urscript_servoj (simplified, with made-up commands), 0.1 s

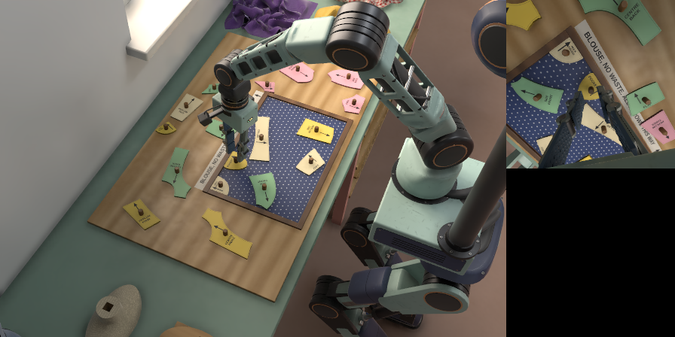R joints -36 33 -36 110 27 45 -87, 486 55 64, 1 0 -100, 95 -31 1, 28. Torso joints 268. Base. Camera 62 887 1220, 25 -55 -80, -91 -42 0
servoj([-0.6228, 0.5777, -0.6291, 1.9262, 0.4716, 0.7817, -1.5248])
rq_move(204)
set_torso([0.268])
set_base([0.000, 0.000, 0.0000])

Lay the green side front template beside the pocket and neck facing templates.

servoj([-0.6765, 0.5316, -0.6535, 1.9799, 0.4548, 0.7715, -1.4621])
